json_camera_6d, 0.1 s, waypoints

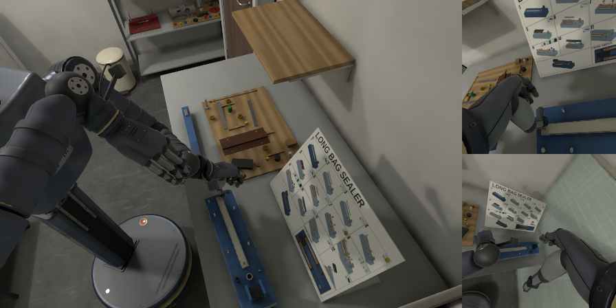R -152 22 614, 8 59 80, 95 20 -24, 96, tips 15 -12 123, 21 106 124, 4 106 125, -13 107 122, -28 104 102. L 6 122 942, 19 72 66, -80 51 -32, 14, tips 17 -27 106, 17 -67 108, 6 -44 74, -10 -41 65, -22 -39 59. Camera 931, -8 -59 -80
{"right": {"position": [-0.152, 0.022, 0.614], "rotation": [0.299, -0.781, 0.548, 0.951, 0.196, -0.238], "gripper": 0.096, "thumb": [0.015, -0.012, 0.123], "index": [0.021, 0.106, 0.124], "middle": [0.004, 0.106, 0.125], "ring": [-0.013, 0.107, 0.122], "little": [-0.028, 0.104, 0.102]}, "left": {"position": [0.006, 0.122, 0.942], "rotation": [0.564, 0.472, -0.678, -0.803, 0.505, -0.316], "gripper": 0.014, "thumb": [0.017, -0.027, 0.106], "index": [0.017, -0.067, 0.108], "middle": [0.006, -0.044, 0.074], "ring": [-0.010, -0.041, 0.065], "little": [-0.022, -0.039, 0.059]}}

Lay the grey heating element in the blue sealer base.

{"right": {"position": [-0.153, 0.022, 0.614], "rotation": [0.297, -0.781, 0.549, 0.952, 0.194, -0.238], "gripper": 0.096, "thumb": [0.015, -0.012, 0.123], "index": [0.021, 0.106, 0.124], "middle": [0.004, 0.106, 0.125], "ring": [-0.013, 0.107, 0.122], "little": [-0.028, 0.104, 0.102]}, "left": {"position": [0.009, 0.064, 0.990], "rotation": [0.691, 0.384, -0.612, -0.689, 0.607, -0.396], "gripper": 0.013, "thumb": [0.017, -0.026, 0.107], "index": [0.017, -0.067, 0.108], "middle": [0.006, -0.044, 0.073], "ring": [-0.010, -0.041, 0.065], "little": [-0.022, -0.039, 0.058]}}
